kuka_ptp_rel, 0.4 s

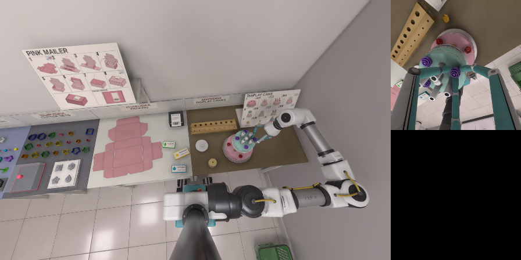R joints 92 92 -91 107 -76 88 -8, 372 -403 232, -2 24 -97, -92 -37 -8, 20, tips 0 -17 199, 13 8 198, -14 8 198. Torso joints 406. Base. Camera 45 -13 1109, 42 -1 -91, -3 -100 -1

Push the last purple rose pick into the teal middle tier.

PTP_REL {A1 -0.55, A2 0.06, A3 -0.15, A4 -0.09, A5 -0.10, A6 -0.68, A7 -0.31}
GRIP(4.6)
SET_index({index_x 1.2, index_y -1.1, index_z 0.4})
